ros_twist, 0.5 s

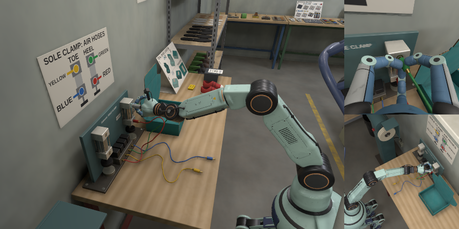R 764 -102 236, 93 -33 -18, -37 -83 -42, 8, tips 0 -6 126, 12 8 132, -14 8 132. Base. Camera 311 755 810, 24 -80 -55, -96 -29 1

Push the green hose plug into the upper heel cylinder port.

twist: {linear: {x: -0.028, y: 0.000, z: 0.000}, angular: {x: 0.00, y: 0.00, z: 0.00}}
gripper: {position: 0.011}
thumb: {thumb_x: 0.000, thumb_y: -0.017, thumb_z: 0.004}
index: {index_x: 0.037, index_y: 0.024, index_z: 0.029}
middle: {middle_x: -0.035, middle_y: 0.021, middle_z: 0.025}
cmd_vel: {linear: {x: 0.001, y: 0.000}, angular: {z: 0.000}}
